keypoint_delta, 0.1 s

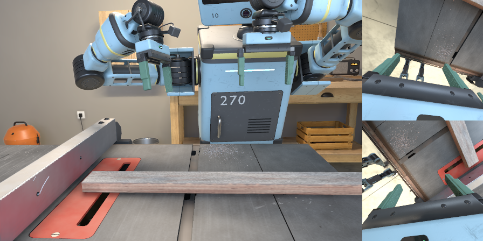R -65 89 843, 12 96 -24, -43 -17 -89, 110. L 217 75 793, 0 100 0, -100 0 1, 110. Camera 1237, -1 22 98, 100 3 0

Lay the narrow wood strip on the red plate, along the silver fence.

R524506464493500509503504504 L500500499
